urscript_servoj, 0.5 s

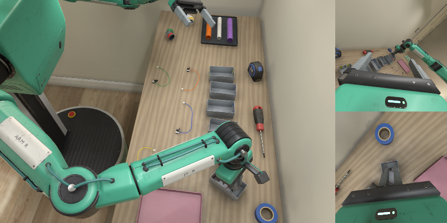R joints 80 34 -80 65 66 -83 -114, 790 -321 65, 23 -16 -96, -57 -82 0, 14. L joints 43 42 -28 116 -104 45 18, 637 133 282, 58 -79 -18, -68 -59 42, 110. Torso joints 543. Camera 628 -607 828, -8 56 -82, 99 13 -1
servoj([1.4010, 0.5961, -1.4017, 1.1419, 1.1451, -1.4559, -1.9875]) # right
rq_move(223) # right
servoj([0.7559, 0.7397, -0.4862, 2.0217, -1.8202, 0.7927, 0.3161]) # left
rq_move(0) # left
set_torso([0.543])

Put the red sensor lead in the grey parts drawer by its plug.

servoj([1.5282, 0.6325, -1.3807, 1.2756, 1.2108, -1.6170, -1.9298]) # right
rq_move(61) # right
servoj([0.7588, 0.7394, -0.4861, 2.0210, -1.8198, 0.7949, 0.3178]) # left
set_torso([0.541])
